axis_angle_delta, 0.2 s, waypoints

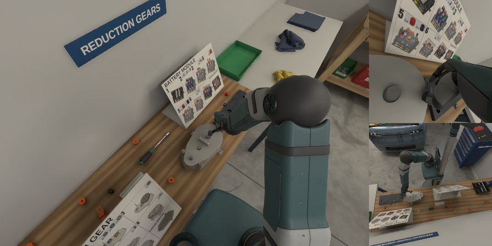R 449 353 72, 5 -1 -100, 72 69 3, 5, tips 18 32 106, 18 61 108, 6 43 73. Base. Head 38 59. Camera -7 215 841, 40 32 -86, 62 -79 0

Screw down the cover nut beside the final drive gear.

position: 0.1 0.1 -0.1; rotation: -0.35 -0.21 -0.91 0.2; gripper: 0.0; thumb: 0.0 0.5 0.0; index: 0.1 -0.6 0.0; middle: 0.0 0.1 0.0
base: 0.0 0.0 0.0
